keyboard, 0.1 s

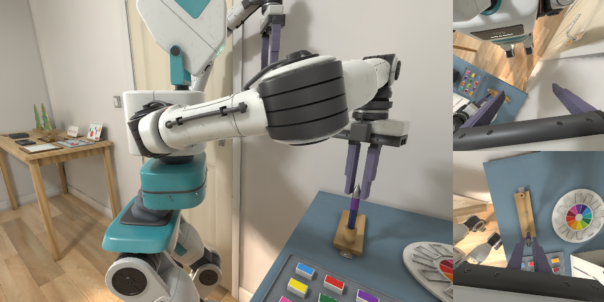R 302 211 443, 0 100 0, 60 0 -80, 21. L 148 -103 782, 0 100 0, -4 0 100, 128. Base. Camera 360, 0 25 97, 100 0 0

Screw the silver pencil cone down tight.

R> q2 x13
